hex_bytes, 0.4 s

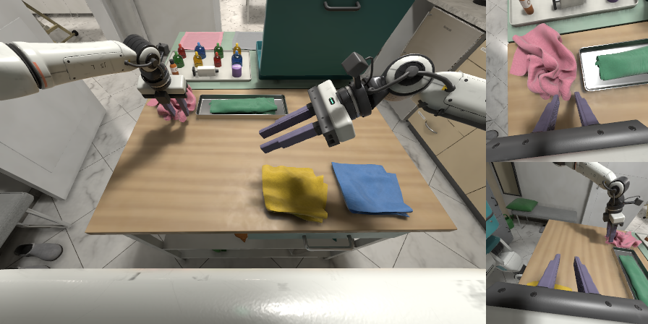R 55 316 283, -82 57 -1, -1 0 100, 35. L -234 442 534, 0 94 34, 100 0 1, 39. Base. Head 0 55. Camera 1310, 0 82 57, 100 0 0

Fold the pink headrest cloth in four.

800800800800800800BAB7F480D8CE800800800B70800800800800800
